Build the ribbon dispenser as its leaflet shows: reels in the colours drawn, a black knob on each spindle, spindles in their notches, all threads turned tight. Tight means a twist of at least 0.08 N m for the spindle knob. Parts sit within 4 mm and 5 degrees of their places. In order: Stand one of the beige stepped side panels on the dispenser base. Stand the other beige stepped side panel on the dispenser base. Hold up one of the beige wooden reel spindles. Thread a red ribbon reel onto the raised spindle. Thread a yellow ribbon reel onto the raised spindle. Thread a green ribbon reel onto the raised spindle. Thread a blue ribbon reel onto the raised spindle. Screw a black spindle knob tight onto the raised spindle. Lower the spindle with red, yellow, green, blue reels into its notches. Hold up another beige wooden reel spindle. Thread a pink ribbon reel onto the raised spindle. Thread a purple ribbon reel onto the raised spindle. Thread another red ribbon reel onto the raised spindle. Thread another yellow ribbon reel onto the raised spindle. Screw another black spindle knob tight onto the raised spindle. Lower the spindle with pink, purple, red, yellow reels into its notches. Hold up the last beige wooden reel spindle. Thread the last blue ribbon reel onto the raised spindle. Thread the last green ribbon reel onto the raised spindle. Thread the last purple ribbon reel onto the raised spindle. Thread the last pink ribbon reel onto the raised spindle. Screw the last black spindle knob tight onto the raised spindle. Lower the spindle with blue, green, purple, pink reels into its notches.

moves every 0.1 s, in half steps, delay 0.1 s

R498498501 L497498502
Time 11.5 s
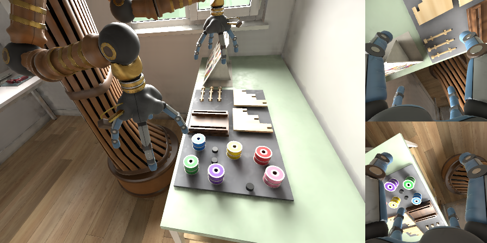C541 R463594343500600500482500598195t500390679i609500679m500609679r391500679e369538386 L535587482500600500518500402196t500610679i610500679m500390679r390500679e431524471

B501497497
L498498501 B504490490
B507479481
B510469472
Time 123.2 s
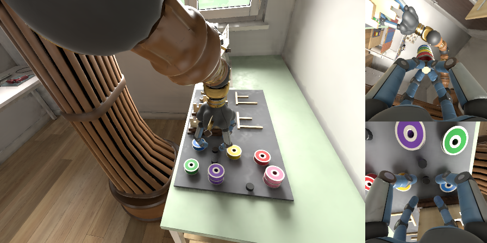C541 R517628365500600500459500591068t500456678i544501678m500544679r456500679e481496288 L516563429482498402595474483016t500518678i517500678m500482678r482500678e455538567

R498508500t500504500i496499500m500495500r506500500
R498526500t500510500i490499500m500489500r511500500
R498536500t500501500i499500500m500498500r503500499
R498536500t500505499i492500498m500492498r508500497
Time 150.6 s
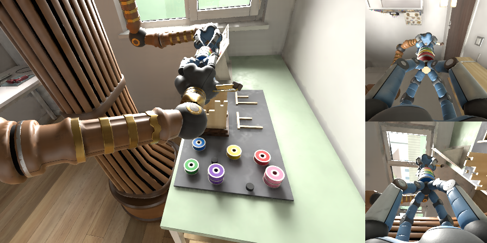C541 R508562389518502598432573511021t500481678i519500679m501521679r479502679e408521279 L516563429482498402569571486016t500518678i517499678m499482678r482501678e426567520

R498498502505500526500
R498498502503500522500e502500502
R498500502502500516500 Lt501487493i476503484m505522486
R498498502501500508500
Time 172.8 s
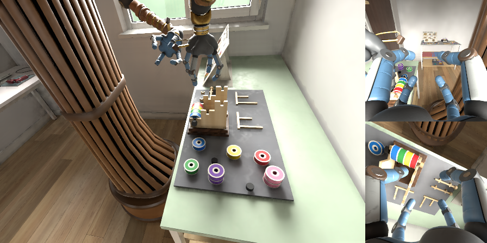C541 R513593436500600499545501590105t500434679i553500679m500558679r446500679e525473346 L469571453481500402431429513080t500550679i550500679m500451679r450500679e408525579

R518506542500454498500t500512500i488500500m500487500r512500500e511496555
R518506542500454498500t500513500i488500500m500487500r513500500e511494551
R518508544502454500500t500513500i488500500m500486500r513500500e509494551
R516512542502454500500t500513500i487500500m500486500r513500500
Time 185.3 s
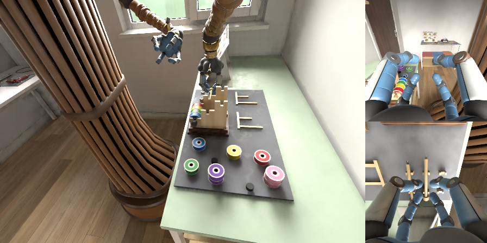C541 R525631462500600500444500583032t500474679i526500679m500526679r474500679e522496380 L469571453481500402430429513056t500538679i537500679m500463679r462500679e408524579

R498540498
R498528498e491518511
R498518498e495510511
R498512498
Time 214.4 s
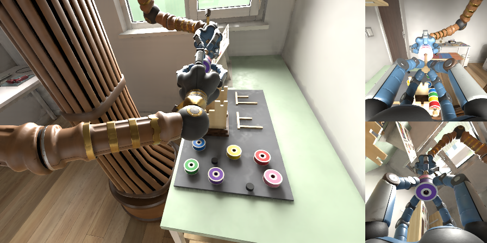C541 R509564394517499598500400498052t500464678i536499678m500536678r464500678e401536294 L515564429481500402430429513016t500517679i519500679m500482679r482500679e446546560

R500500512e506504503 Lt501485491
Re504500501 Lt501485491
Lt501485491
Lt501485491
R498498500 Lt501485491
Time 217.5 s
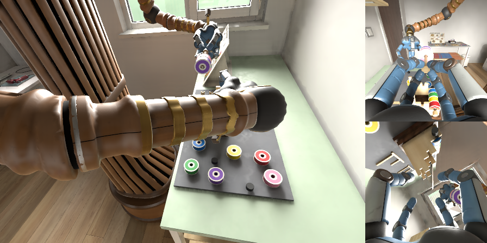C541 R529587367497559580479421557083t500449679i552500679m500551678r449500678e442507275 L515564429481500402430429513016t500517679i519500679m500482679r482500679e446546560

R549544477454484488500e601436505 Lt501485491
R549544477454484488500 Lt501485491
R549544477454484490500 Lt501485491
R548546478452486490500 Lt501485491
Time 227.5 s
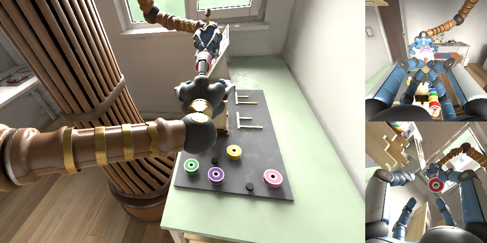C541 R511575376513525596498403525084t500449679i552499679m500552679r449500678e409521280 L515564429481500402430429513016t500517679i519500679m500482679r483500679e446546560

R526542484453492498500e581426453 Lt502485491
R524542485453492498500 Lt502485491
R524542485453492498500 Lt502485491
R526544484453490498500 Lt502485491
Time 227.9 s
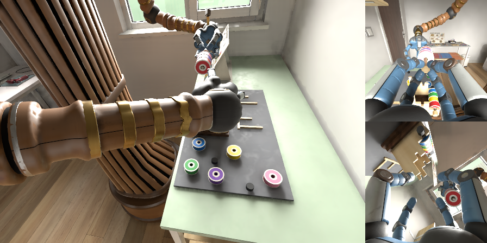C541 R517586372507556582494418557084t500449679i552499679m500552679r449500678e428505271 L515564429481500402430429513016t500517679i519500679m500482679r483500679e446546560

R528544484453490498500e613416485 Lt502485491
R528542484453492498500e621414496 Lt502485491
R526542484453492498500e622420510 Lt502485491
R524542487453490498500e622430524 Lt502485491
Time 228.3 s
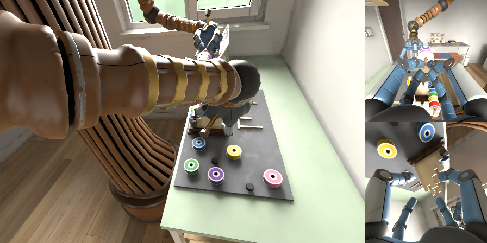C541 R524597367502581559488442580084t500449679i552499679m500552679r449500678e453488270 L516564429481500402430429513016t500517679i519500679m500482679r483500679e446546560

R524544487453490498500e622444539 Lt502485491
R524546487453492498500 Lt502485491
R526548486453492498500 Lt502485491
R526556486453490498500 Lt502485491
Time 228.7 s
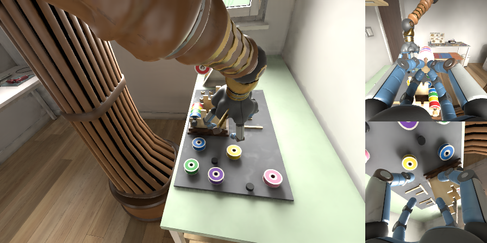C541 R530608363500596529481472594084t500449679i552499679m500552679r449500678e477479280 L515564429481500402430429513016t500517679i519500679m500482679r483500679e446546560

R524568487455490498500e579534568 Lt502485491
R515572490466494498500e543566555 Lt502485491
R503570494482498498500 Lt502485491
R497552496 Lt502485491
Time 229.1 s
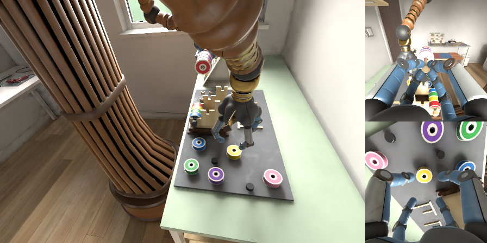C541 R535623359500600502475498597084t500449679i552499679m500552679r449500678e488489291 L516564429481500402431429513016t500517679i519500679m500482679r483500679e446546560

R496522499498500500500 Lt502485491
Lt502485491
Lt502485491
Lt502485491
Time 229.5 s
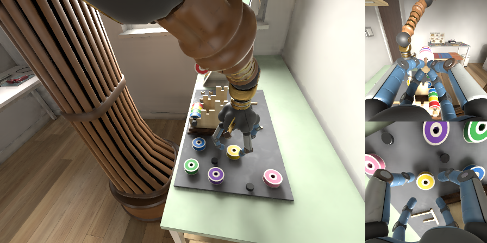C541 R535627359500600500475500597084t500449679i552499679m500552679r449500678e488491292 L515564429481500402430429513016t500517679i519500679m500482679r483500679e446546560

Lt502485491
R496500499 Lt502485491
Lt502485491
Lt502485491
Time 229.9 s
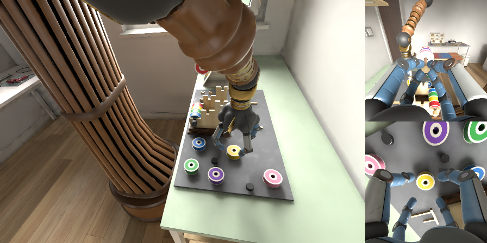C541 R535628359500600500475500597084t500449679i552499679m500552679r449500678e488492292 L515564429481500402430429513016t500517679i519500679m500482679r483500679e446546560

Lt502485491
Lt502485491
Lt502485491
R498502500t500502500i498501500m500497500r502500500 Lt502485491
R500522500t500504500i496501500m500495500r504500500 Lt502485491
R500540500t500504500m500495500e489546511 Lt502485491
R500544500t500504500i496500500m500495500r504500500e475562509 Lt502485491
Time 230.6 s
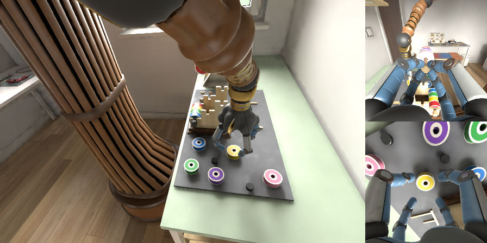C541 R535631359500600500475500597078t500451679i549500679m500549679r451500678e487496293 L515564429481500402430429513016t500517679i519500679m500482679r483500679e446546560

R500538498t500504500i496500500m500495500r504500500 Lt502485491
R498530500t500504500i496500500m500495500r504500500 Lt502485491
R498522502t500504500i496500500m500495500r504500500 Lt502485491
R498512502t500504500i496500500m500495500r504500500 Lt502485491
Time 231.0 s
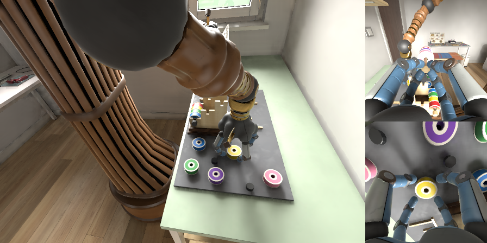C541 R535639359500600500475499597067t500456679i545500678m500543679r456500678e484504295 L515564429481500402430429513016t500517679i519500679m500482679r483500679e446546560

R498502500t500504500i496500500m500495500r504500500 Lt502485491
Rt500504501i496500501m500495500r504500501 Lt502485491
Rt500504500i496500500m500495499r504500500 Lt502485491
Rt500505500i495500500m500495500r505500500 Lt502485491
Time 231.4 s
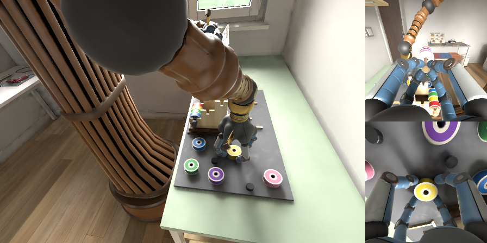C541 R535640359500600500475500597057t500461679i541500679m500538679r460500679e484504295 L515564429481500402430429513016t500517679i519500679m500482679r483500679e446546560

Rt500501500i494500500m500499500r505500500 Lt502485491
Rr500501500 Lt502485491
R498494500t500504499i497500499m500494498r504500499 Lt502485491
R498472500t500509496i491500495m500487495r511500495 Lt502485491
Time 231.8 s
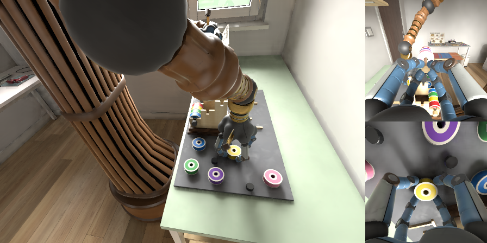C541 R535640359500600500475500597056t500462680i537500680m500538680r461500679e484504295 L515564429481500402430429513016t500517679i519500679m500482679r483500679e446546560

R498446500t500513494i484500492m500481492r518500492 Lt502485491
R496424501506502499500t500514494i483500492m499480491r519500492 Lt502485491
R488412504514504500500t500513495 Lt502485491
R479412507529506502500 Lt502485491
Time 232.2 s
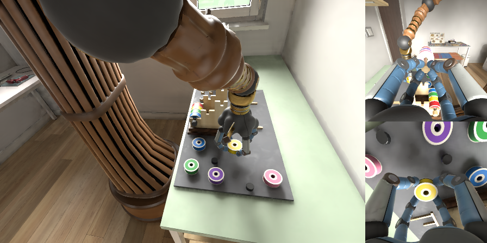C541 R535627359501600503476497597053t500464678i536501678m500536679r463500678e481495288 L516564429481500402430429513016t500517679i519500679m500482679r483500679e446546560

R471418510543508502500m500481492e423468435 Lt502485491
R469430508549510502500i484499494e407486439 Lt502485491
R469438510549510504500e397510451 Lt502485491
R467442510549510504500e392526462 Lt502485491
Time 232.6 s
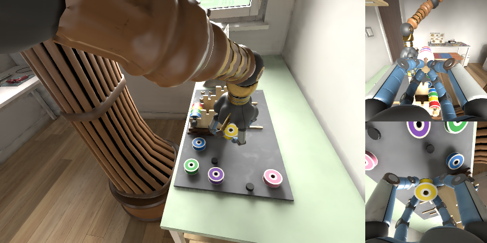C541 R529610362500595532482468593053t500464679i536501678m500536679r463500678e461491275 L515564429481500402430429513016t500517679i519500679m500482679r483500679e446546560

R467442512551510501500e387540472 Lt502485491
R467444512551510501500e385554485 Lt502485491
R469444512551510501500e389564498 Lt502485491
R470444514551510501500 Lt502485491
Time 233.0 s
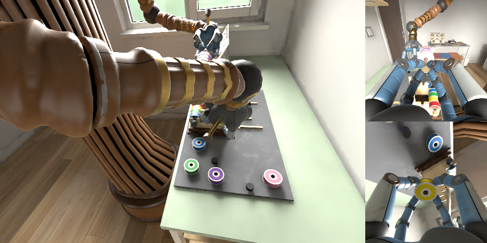C541 R522597365503577564490437577053t500464679i536500678m500536679r463500678e436501270 L515564429481500402430429513016t500517679i519500679m500482679r483500679e446546560

R470444514551510501500 Lt502485491
R468444516551510501500 Lt502485491
R468444516551510501500e423560530 Lt502485491
R468446516551510501500e434552533 Lt502485491
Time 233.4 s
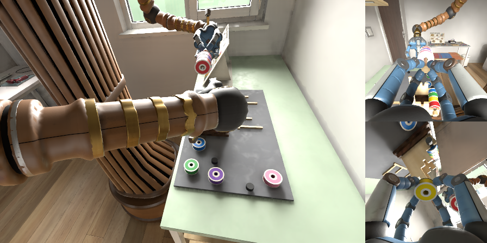C541 R515584369508549587495413550053t500464679i536500678m500536679r463500678e415515275 L515564429481500402430429513016t500517679i519500679m500482679r483500679e446546560

R468446516551510501500e433562545 Lt502485491
R468446520551508501500e434568553 Lt502485491
R471446524549508502500e445564556 Lt502485491
R479456537540508501500e460554552 Lt502485491
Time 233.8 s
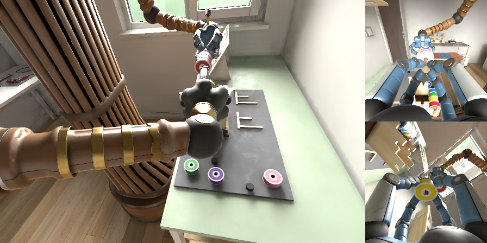C541 R509571373515515598499401516053t500464679i536500678m500536679r463500678e400527285 L515564429481500402430429513016t500517679i519500679m500482679r483500679e446546560

R488468548528506500500 Lt502485491
R499484551516502500500 Lt502485491
R503494542 Lt502485491
R501498524 Lt502485491
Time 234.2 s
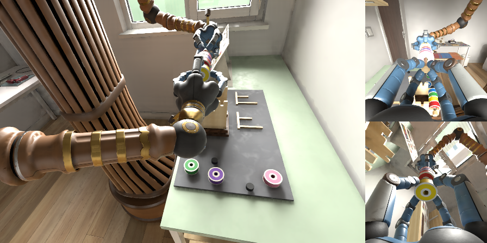C541 R507564383518498598499400498053t500464679i536500678m500536679r463500678e398534292 L515564429481500402430429513016t500517679i519500679m500482679r483500679e446546560

Lt502485491
Lt502485491
Lt502485491
R498500502 Lt502485491
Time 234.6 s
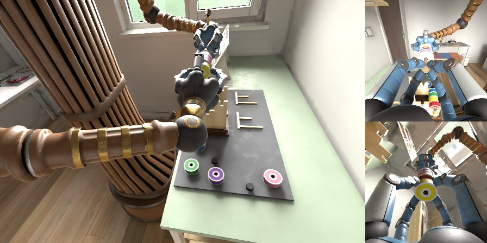C541 R507564384518498598499400498053t500464679i536500678m500536679r463500678e398534292 L515564429481500402430429513016t500517679i519500679m500482679r483500679e446546560

R499504506502500500500 Lt502485491
R497506510504502499500 Lt502485491
R498502512 Lt502485491
R500498516 Lt502485491
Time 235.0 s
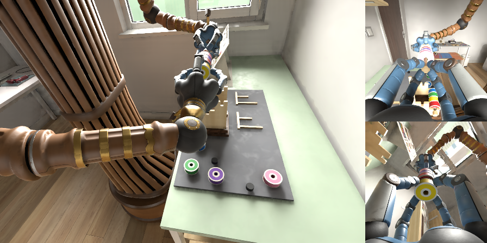C541 R507565386519496598499400496053t500464679i536500678m500536679r463500678e397536294 L516564429481500402430429513016t500517679i519500679m500482679r483500679e446546560

R500498518 Lt502485491
R503498520e510502501 Lt502485491
R503498522e510504501 Lt502485491
R501498524e508506503 Lt502485491
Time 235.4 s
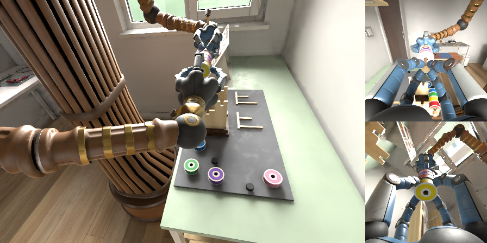C541 R508565389519496598499400496053t500464679i536500678m500536679r463500678e399537295 L515564429481500402430429513016t500517679i519500679m500482679r483500679e446546560

R501498526e509508505 Lt502485491
R502498528i484499493m499481492e511508505 Lt502485491
R502498530e513508506 Lt502485491
R504496528e511506507 Lt502485491
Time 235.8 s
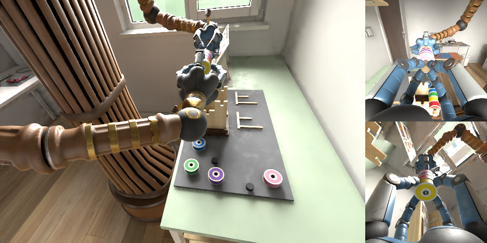C541 R509565395519496598499400496053t500464679i536500678m500536679r463500678e401539296 L515564429481500402430429513016t500517679i519500679m500482679r483500679e446546560

R502498518e506504503 Lt502485491
Lt502485491
Lt502485491
Lt502485491
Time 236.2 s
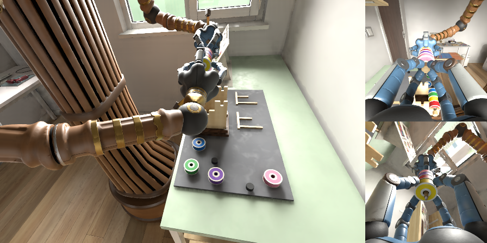C541 R510565398519496598499400496053t500464679i536500678m500536679r463500678e402539296 L515564429481500402430429513016t500517679i519500679m500482679r483500679e446546560

Rt500510496i488499495m499486494r514500494 Lt502485491
R498498500t500503499i496500499m500495499r505500499 Lt502485491
Rt500499500i501500500m500501500r499500500 Lt502485491
Rt500499500i501500500m500501500r499500500 Lt502485491
Rt500498500i502500500m500502500r498500500 Lt502485491
Rt500498500i502500500m500502500r498500500 Lt502485491
Rt500495500i505500500m500506500r495500500 Lt502485491
Ri505500500 Lt502485491
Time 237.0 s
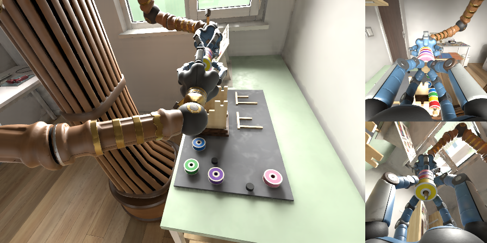C541 R510565398519496598499400496059t500460679i539500679m500539679r460500679e402539296 L515564429481500402430429513016t500517679i519500679m500482679r483500679e446546560

Rr497500500 Lt502485491
Lt502485491
R496500497 Lt502485491
R493500475 Lt502485491
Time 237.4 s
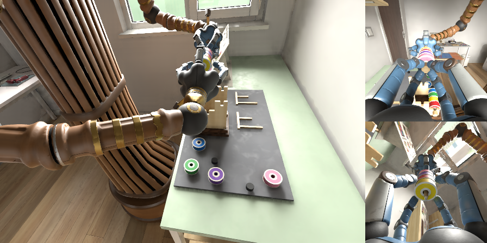C541 R510565398519496598499400496068t500456679i543500679m500544679r456500679e401539296 L515564429481500402430429513016t500517679i519500679m500482679r483500679e446546560

R490500451 Lt502485491
R485502431e484480484 Lt502485491
R484506421496498499500e491472475 L498498500499500504500t502485491
R493520432481490494500e515464462 L498498500504500528500t502485491e514488512
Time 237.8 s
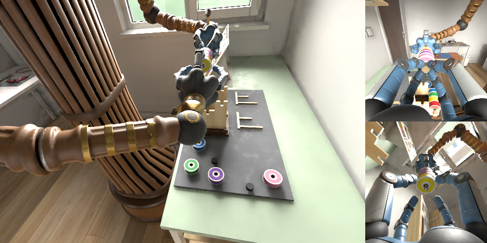C541 R507565386519497598499400497068t500456679i543500679m500544679r456500679e397534293 L515564429481500402431429513016t500517679i519500679m500482679r483500679e446546560

R501532449468484490500e544456452 L498500500509500553500t502485491
R508540465460480487500 L498500502512500565500t502484491i487499493r514500492
R509540475458480487500 L498500502511500567500t502483490i485499492m499526484r516500491e516484516
R507538479458480487500 L498498502511500567500t502481489i483499490m499528482r519500489e507494507
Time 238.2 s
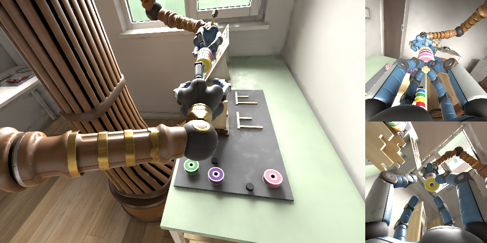C541 R508574375508520598490403520068t500456679i543500679m500544679r456500679e408524282 L516564429481500402464407507016t500517679i519500679m500482679r483500679e451541564

R505538477458480487500 L496498502511500567500t502480488i482499489m499529481e500500500
R505538477456482488500 L496498502512500565500t502480488e502498502
R505540477456482488500 L498498502512500565500t502480488i483499490r520500488e502500500
R505540479458482487500 L498498502511500567500t502480488e500502498
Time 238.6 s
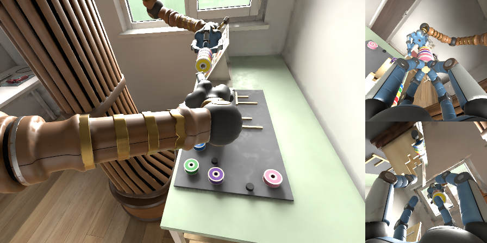C541 R509584369497549587477415547068t500456679i543500679m500544679r456500679e421512274 L515564429481500402515401497015t500517679i518500679m500482679r483500679e452541565

R507540479458482487500 L498498502511500567500t502480488e495508493
R507540479458480487500 L498498502512500565500t502480488e502502498
R505538479458480487500 L498498500512500565500t502480488e502500498
R505538479456482486500 L496498501511500567500t502480488e506498501
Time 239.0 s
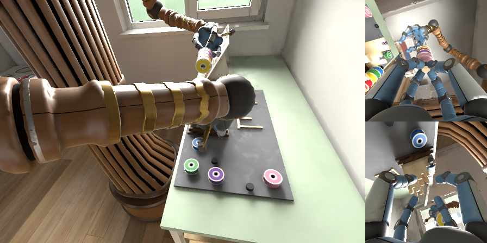C541 R511594364491574567461436566068t500456679i543500679m500544679r456500679e435500270 L516564429481500402562422488015t500517679i518500679m500482679r483500679e452541565

R503540479456482486500 L496498502511500567500t502480488e502502500
R503540479458482487500 L498498502512500565500t502480488i483499491
R505540479458480487500 L498498502510500561500t502480488
R505544479456480488500 L498500502505500538500t502480488
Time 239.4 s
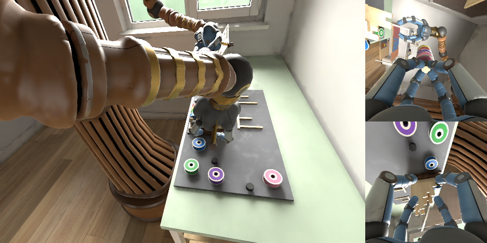C541 R512604357492592539446464576068t500456679i543500679m500544679r456500679e450490270 L515563429482500402591463483015t500517679i518500678m500482679r483500679e454539567

R504546481456482488500 L498500502502500512500t502480488
R504556481458482487500 Lt502482490i487499493m499525484r516499491
R502568482462484489500 Lt502485492i489499494m499522487r513499493
R501570490477490491500 Lt502485492
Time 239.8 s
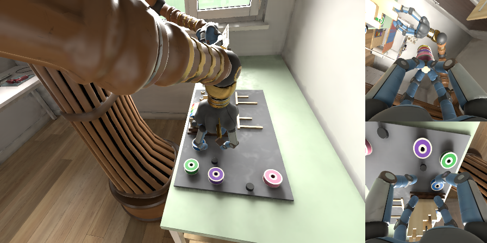C541 R514617352498600508432493573068t500456679i543500679m500544679r456500679e465492276 L515564429482499402595474482015t500517679i518500679m500482679r482500679e455538568

R497562496489496495500 Lt502485491
R496538499 Lt502485491
R496512501 Lt502485491
Lt502485492
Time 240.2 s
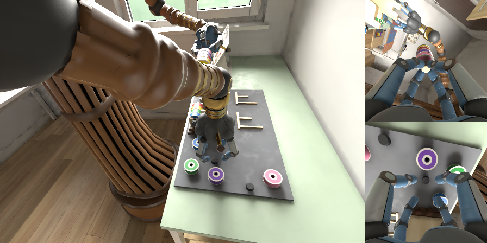C541 R514628350500600500430500571068t500456679i543500679m500544679r456500679e467497280 L515564429482500402595474482016t500517679i518500678m500482679r482500679e455538568

L498498500t502485492
Lt502485492
Lt502485491
Lt502485491m500522487
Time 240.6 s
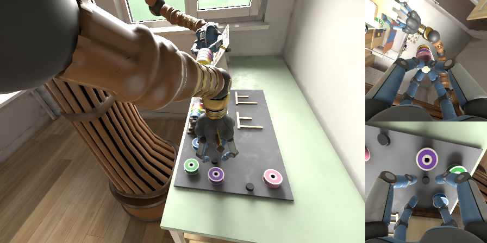C541 R514628351500600500430500572068t500456679i543500679m500544679r456500679e466497280 L515564429482500402595474482016t500517679i518500678m500482679r482500679e455538568

L496498502t502485491
Lt502485491
Lt502485491
Lt502485491
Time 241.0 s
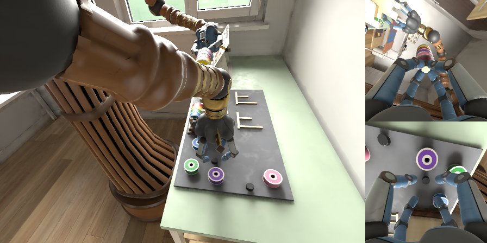C541 R514628351500600500430500572068t500456679i543500679m500544679r456500679e466497280 L515564429482500402595474482016t500517679i518500678m500482679r482500679e455538568

Lt502485491r514500492
R498508500t500506500i495500500m500493500r506500500 Lt502485491
R498526500t500511500i490500500m500489500r511500500 Lt502485491
R498536500t500504499i495500499m500494498r506500498 L498498500t502485491
R498536500t500502499i499500500m500498499r502500499 Lt502485491
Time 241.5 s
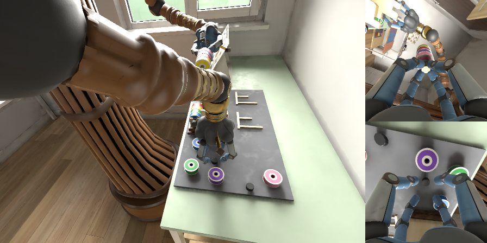C541 R514633350500600500430500572052t500464679i536500679m500536679r464500679e467501281 L515564429482500402595474482016t500517679i518500678m500482679r482500679e455538568

R498532502t500503500i496500500m500497500r503500500 Lt502485491
R498528500t500505499i494500499m500494499r506500499 Lt502485491
R498522502t500501500i499500500m500499500r500500501 Lt502485491
R498516500t500501500i499500500m500499500r501500500 Lt502485491
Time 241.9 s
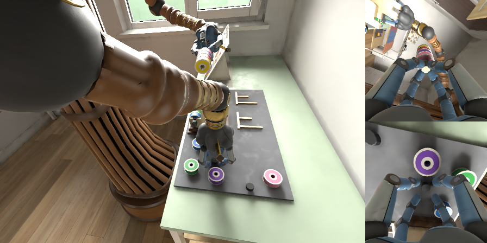C541 R514639351500600500430500572046t500467678i533500678m500532678r467500678e467505283 L515564429482500402595474482016t500517679i518500678m500482679r482500679e455538568

R498510500t500505499i493500498m500493498r506500498 Lt502485491
Rt500501501i499500501m500499501r501500501 Lt502485491
Rt500502499i496500499m500496499r504500499 Lt502485491
Rt500497501i503500501m500503501r497500501 Lt502485491
